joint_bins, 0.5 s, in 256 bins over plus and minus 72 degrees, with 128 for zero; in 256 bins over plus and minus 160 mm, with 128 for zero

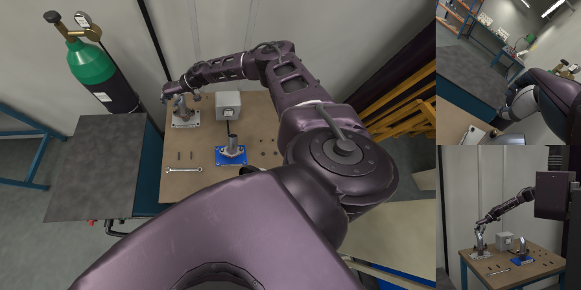R joints 71 38 -104 69 -20 25 95, 574 -91 192, 10 34 -94, 50 80 34, 14, tips 13 20 105, 13 58 106, 5 36 62, -8 34 56, -18 32 50. Torso joints 896. Base. Head -32 66. Camera 102 -34 734, 34 -22 -91, -53 -85 0

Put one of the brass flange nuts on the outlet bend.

131 122 137 112 183 55 127 46 128 128 128 128 128 128 128 128 128 128 128 128 128 128 128 128 128 128 128 128 128
